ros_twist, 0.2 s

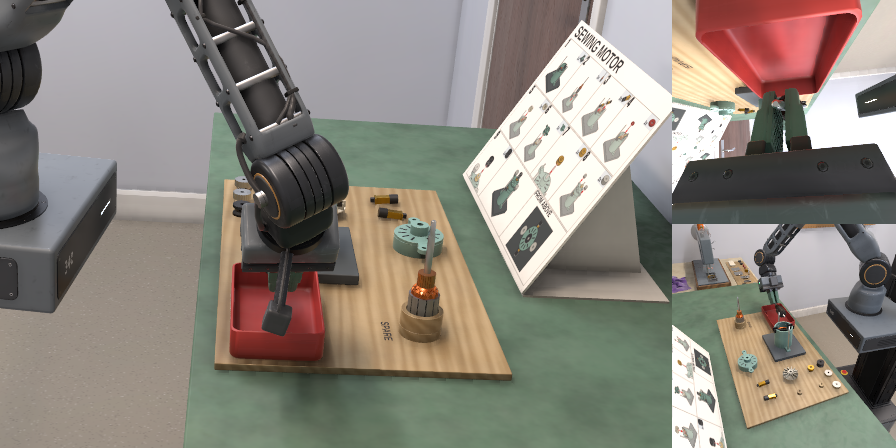R 432 -117 890, -9 60 -79, -98 -19 -3, 7. Base. Camera 505 -1205 1409, -2 92 -39, 99 5 8

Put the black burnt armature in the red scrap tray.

twist: {linear: {x: 0.000, y: -0.010, z: -0.092}, angular: {x: 0.41, y: 0.20, z: -0.09}}
gripper: {position: 0.000}
cmd_vel: {linear: {x: 0.000, y: 0.000}, angular: {z: 0.00}}
